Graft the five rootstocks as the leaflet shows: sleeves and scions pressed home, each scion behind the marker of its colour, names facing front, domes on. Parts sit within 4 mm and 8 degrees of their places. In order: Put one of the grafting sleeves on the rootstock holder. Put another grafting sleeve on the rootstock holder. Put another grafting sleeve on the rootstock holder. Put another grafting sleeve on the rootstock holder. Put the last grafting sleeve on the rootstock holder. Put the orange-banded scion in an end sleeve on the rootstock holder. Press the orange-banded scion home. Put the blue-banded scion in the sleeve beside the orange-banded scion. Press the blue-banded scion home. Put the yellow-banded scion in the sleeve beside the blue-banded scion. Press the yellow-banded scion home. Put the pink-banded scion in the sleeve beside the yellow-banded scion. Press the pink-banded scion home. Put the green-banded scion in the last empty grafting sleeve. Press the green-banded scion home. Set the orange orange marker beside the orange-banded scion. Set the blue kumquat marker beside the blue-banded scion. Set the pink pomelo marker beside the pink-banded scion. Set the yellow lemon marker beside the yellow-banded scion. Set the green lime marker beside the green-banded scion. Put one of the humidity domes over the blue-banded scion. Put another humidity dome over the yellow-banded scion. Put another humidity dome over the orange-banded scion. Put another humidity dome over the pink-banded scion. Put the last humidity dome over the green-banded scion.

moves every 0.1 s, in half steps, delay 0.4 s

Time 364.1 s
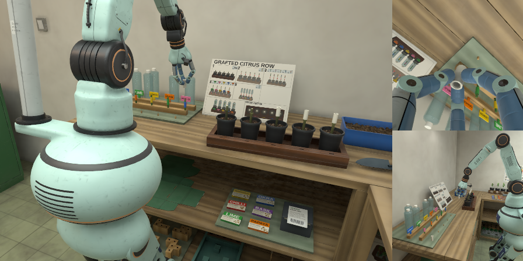C522 R497561538517596523403512522011t500487647i512507646m488507647e461441465

R590484445498514499500
R591490447497512500500
R590498448498510499500
R591508447498510499500i493495496m508495496
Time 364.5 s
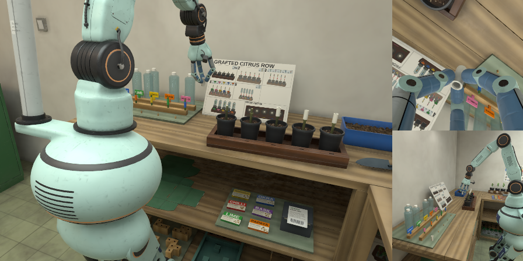C522 R517556527518596521406511532011t500488646i511507646m487507646e465440461

R588516447498510499500
R583526450498510499500
R576536455498508499500
R558542466498506499500
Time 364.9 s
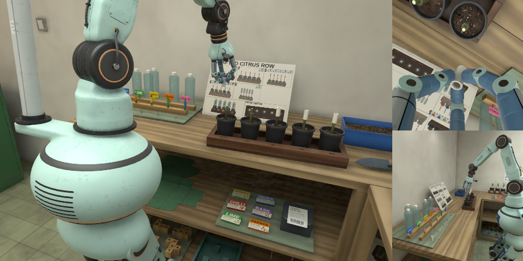C522 R537555515520596519409511540011t500488646i511507646m487507646e473442460

R539542476498506499500
R522538487
R510530495
R501516498
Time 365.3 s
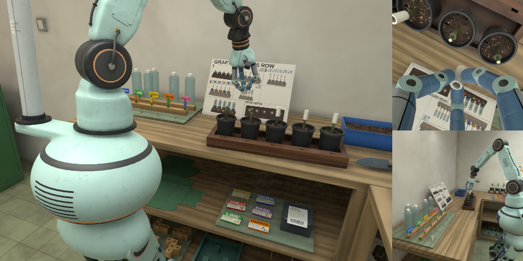C522 R554561505520596517412511546011t500488646i512507646m488507646e484447461

hold
hold
R500500500
R500506500497502497500
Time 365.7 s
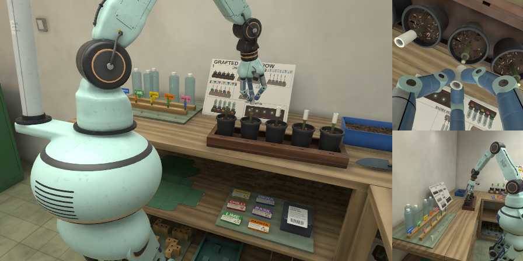C522 R559569503521596516413511547011t500488646i512507646m488507646e488450462

R500510500495502496500
R497510500495500496500
R498508499
R500504500498500499500
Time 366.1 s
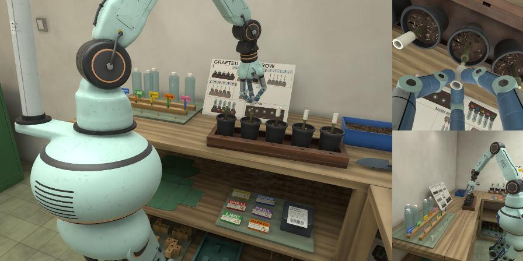C522 R559569502521596516413512548011t500488646i512507646m488507646e488450463

R500506500
R500510500
R500512500m509496496
R500512500
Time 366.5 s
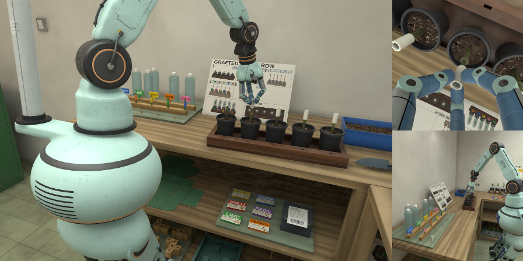C522 R558571502524596513413515548011t500488646i512507646m488507646e489451464

R500512500
R500512500
R500510500
R500506500
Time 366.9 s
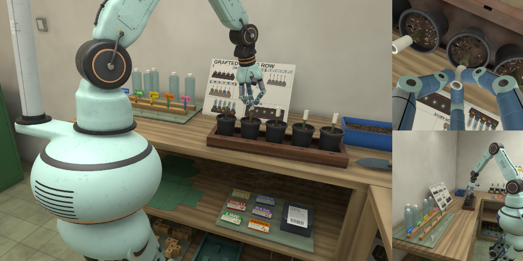C522 R558573502524596513413515548011t500488646i512507646m488507646e490452464

hold
hold
R502506501
R502512501t499511494i486492491m515491491
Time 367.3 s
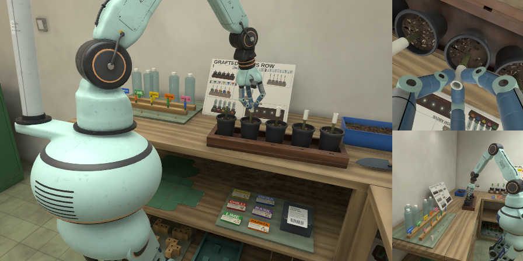C522 R558575502524596513413515548011t500488646i512507646m488507646e491453465

R502516501t499518489i478487484m523486484
R500522500t499521487i475486481m527484480
R500526500t499520488i476487483
R502526501t499520488i477488484
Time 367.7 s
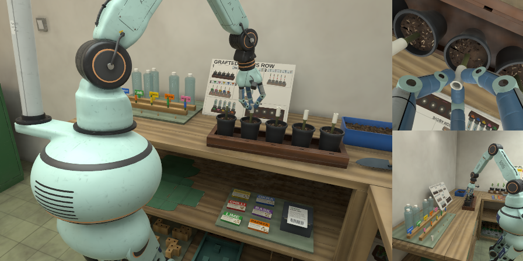C522 R559576503524596513413515548010t500488646i511506646m488507646e491453465

R503520503i477488485
hold
R505510504
R505502504
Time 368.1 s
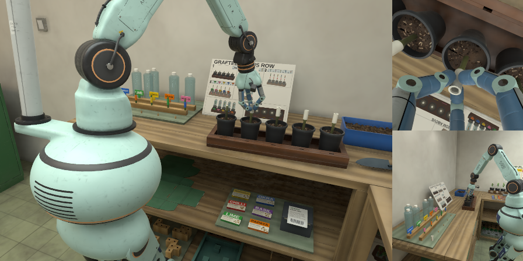C522 R558578502524596513413515548008t500489645i509504643m487506646e492454466

R503498503
R502494501i476487483
hold
R502494501
hold
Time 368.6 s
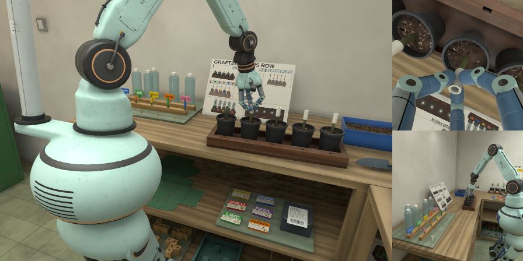C522 R558577502524596513413515548008t500489645i510505644m488507646e492454466

hold
R500500500500500500500
hold
hold
hold
R500500500500500500500
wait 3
Rt500514492i482491488m520488487
Rt500504498i495497497m506496497
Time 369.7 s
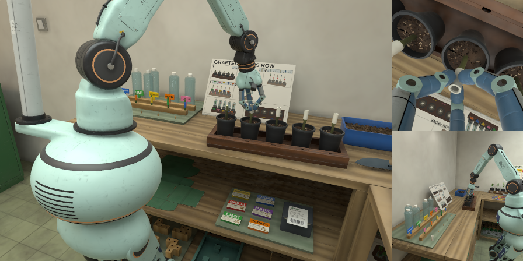C522 R558577502523597512413514548008t500489646i509504644m487507646e492454466

Rt500499500i501501500m499501500
Rt500497500i503502500m497502500
Rt500496499i504502500m497502499
Ri503502500
Rt500498500m499501500
Rt500498501i502502502
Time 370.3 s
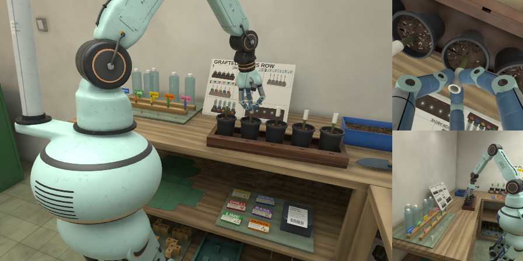C522 R558577502523597512413514548012t500486646i511505644m485508647e492454466

R500496500t500495501i505504502m497503501
R498480499501500498500t500495501i505504502
R494464500501498498500i505503501
R482452506500496500500t500498500
R466450515499494502500
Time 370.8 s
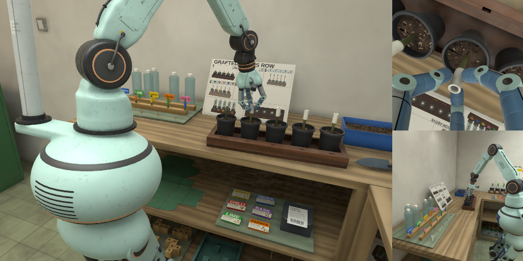C522 R558577502523597512413515548019t500483646i514507645m483509646e492453466

R445448527500492500500t500499500
R426454537499490502500
R415464543499486502500
R410476546500486503500
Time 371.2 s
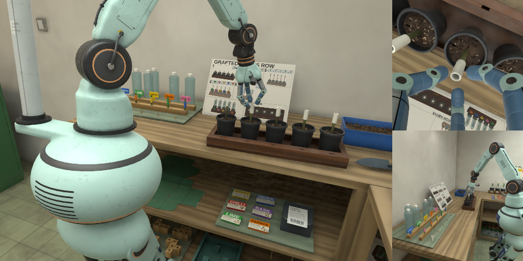C522 R556569503523596513412515546029t500478646i519511647m481511647e485448463

R409486548500486503500
R407494549500484503500
R409504551500482503500
R407510552500480503500
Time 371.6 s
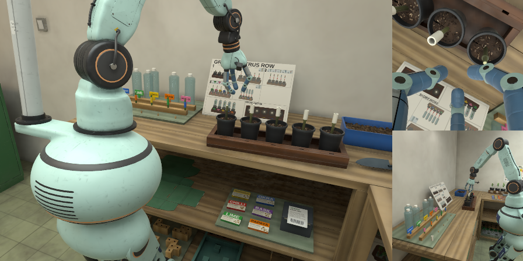C522 R539560511522596515409515538029t500477646i520511647m480511647e472443461

R409514551502482504500
R409516551502480504500
R410518549500480503500
R409522551500480503500
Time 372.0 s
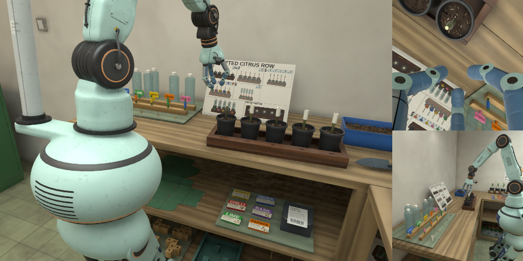C522 R519559522519597517405514526029t500477646i520511647m480511647e465441462

R409522551503478503500
R410522549503478503500
R409520548503478503500
R409520548502478501500
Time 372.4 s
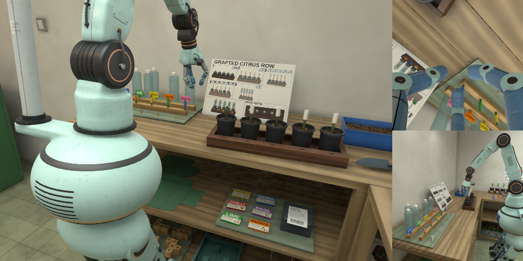C522 R499563532515597519402513512029t500477646i520511647m480511647e461441466

R407518549502478501500
R406518551503478503500
R410516549504480501500
R407516549504478501500
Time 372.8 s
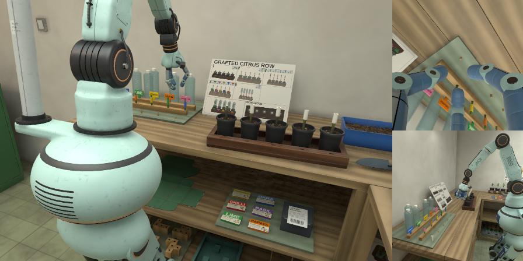C522 R479567543511597523401512496029t500477646i520511647m480511647e456444472

R407514549504478501500
R409514548504480501500
R407516549503480500500
R410516549503480500500
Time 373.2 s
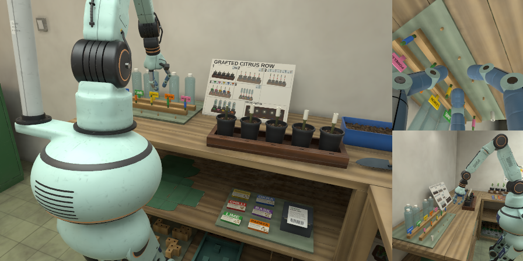C522 R458571553508596526403513481029t500477646i520511647m480511647e450447480

R410520549504482501500
R410522549504482501500
R412526550504482501500
R413530552504484501500
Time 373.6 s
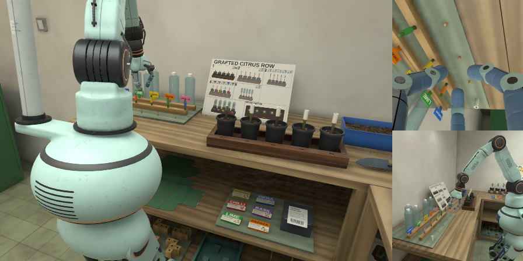C522 R438574564504596528407514466029t500477646i520511647m480511647e443452488

R416534552504484501500
R419540551503484500500
R426544549503488500500
R434546546504490501500
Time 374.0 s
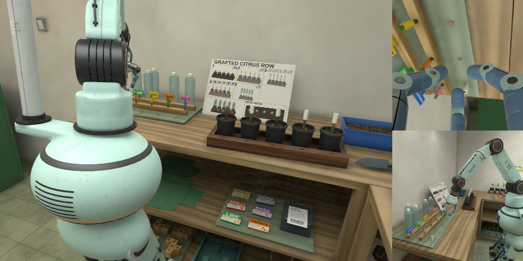C522 R418579575500595531412515454029t500477646i520511647m480511647e434461497

R449544538504492501500
R465542531503494500500
R482534521503496500500
R491526513503496500500
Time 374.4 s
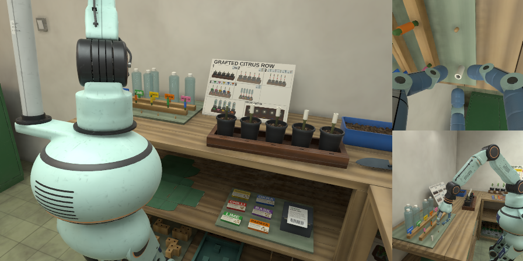C522 R401588586497595532417516446029t500477646i520511647m480511647e425473505

R498514506
hold
hold
R502500501t500501500i499500500m502499500
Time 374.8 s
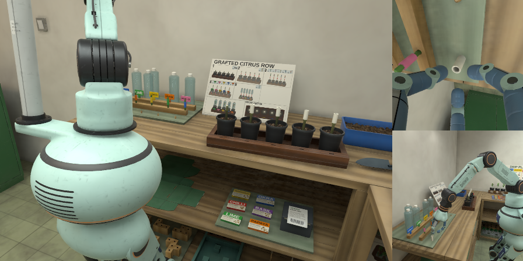C522 R394596592496594534420517443029t500477646i520511647m480511647e421481510

R499510507t500502499i496498498m504497498
R497520513t500506498i492496497m508495496
R497528513t500502500i498499499m503498499
R498528509t500503499i496498498m504498498
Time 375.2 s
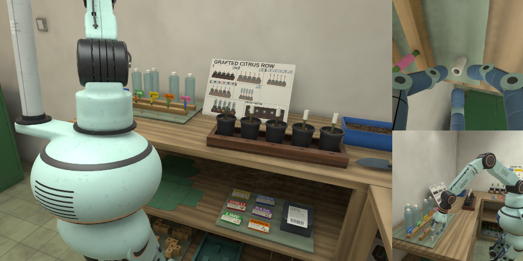C522 R394597592496594534420517442029t500477646i520511647m481511647e421482510

R499526504t500497501i503502502m496502502
R500516503t500498501
hold
R500502500
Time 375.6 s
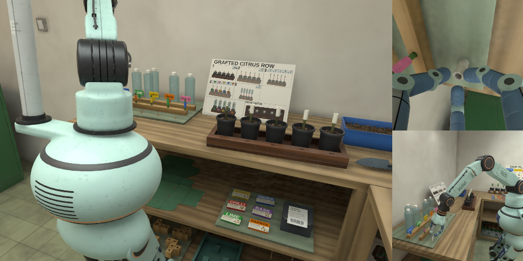C522 R393603594496594534420517442019t500481646i515509645m486508645e420487513

hold
Rt500505500i496498500m504498500
hold
Rt500505500
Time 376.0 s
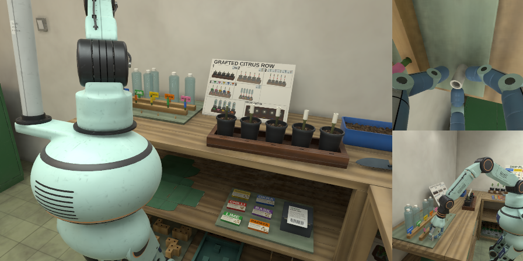C522 R393605595496594534420517442025t500479647i517510646m482510646e420489513

Rt500505500i496497500m504498500
Rt500505500i496497500m504498500
Rt500505500i496497500
Rt500502498i497498498m503498498
Rt500505497i493496496m507496496
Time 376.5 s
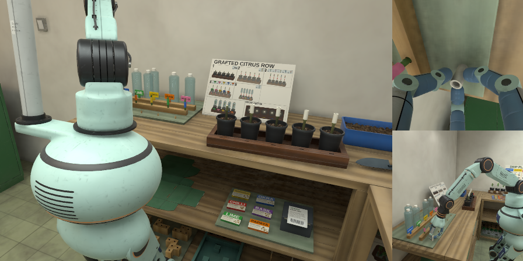C522 R393605595496594534420517442015t500485647i514508647m486508646e420489513

Rt500506496i491495495m508495495
Ri492495495
R500496500
R500490500
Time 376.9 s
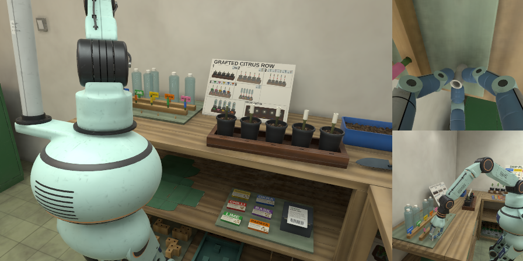C522 R393605595496594534420517442012t500486647i512507647m488507646e420489513

R500482500
R500474500
R499470502
R499472502
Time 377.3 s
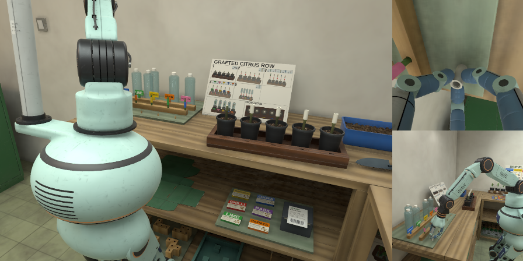C522 R393604595496594534420517442011t500487646i512507646m488507646e420488513

R500480500
hold
hold
hold
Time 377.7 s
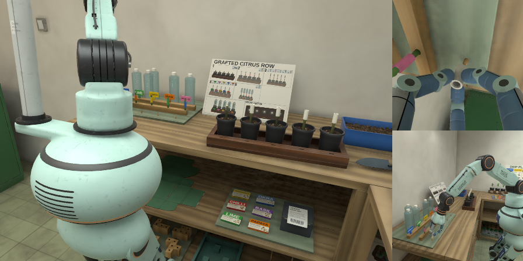C522 R393598595496594534420517442011t500487646i512507646m488507646e421484511

R503484500500502500500
R510468495
R523454486499504502500
R537448476497506500500
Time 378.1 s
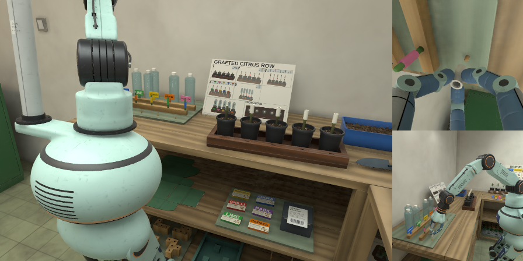C522 R393597595496594534420517442011t500487646i512507646m488507646e421484511

R554442468497508500500
R568442458497510500500
R579446452496512502500
R583452450496514502500
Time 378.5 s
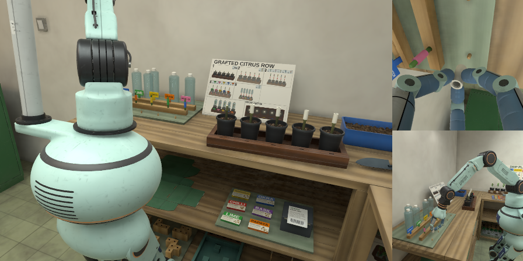C522 R398588592496594534418517445011t500487646i512507646m488507646e424476507

R584458451496516502500
R583464450494516500500
R587468448496516499500
R587474448497516500500
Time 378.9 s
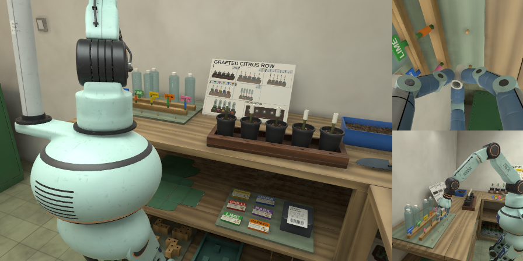C522 R414576582498595533414515452011t500487646i512507646m488507646e434462498

R590478445496516502500
R590480445494518500500
R588482447496518499500
R590484448496518499500
